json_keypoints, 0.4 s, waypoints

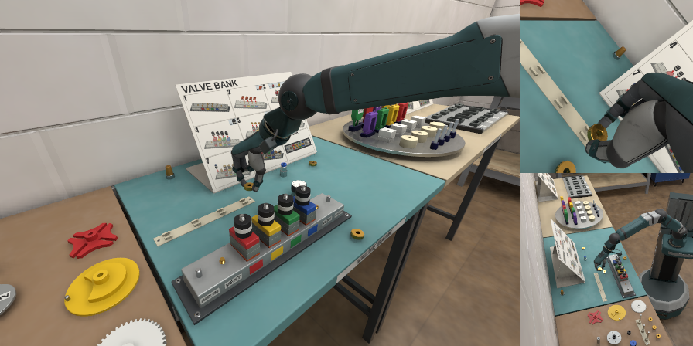R 529 -540 68, 0 -1 -100, 65 -76 0, 10, tips 16 29 124, 16 63 125, 7 45 63. Base. Camera 600 -55 360, -17 -86 -47, -98 21 -2
{"arm": {"points": [528.9, -538.9, 188.1, 518.7, -528.2, 68.1, 538.3, -551.3, 68.1], "thumb": [15.7, 28.6, 124.1], "index": [15.5, 62.9, 124.9], "middle": [6.5, 44.8, 62.8]}, "base": [0.0, 0.0, 0.000]}

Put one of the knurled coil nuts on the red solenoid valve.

{"arm": {"points": [559.7, -424.5, 249.8, 551.5, -418.9, 129.8, 566.6, -432.1, 129.8], "thumb": [16.3, 38.0, 121.1], "index": [17.4, 53.0, 122.2], "middle": [6.5, 44.8, 62.7]}, "base": [0.0, 0.0, 0.001]}
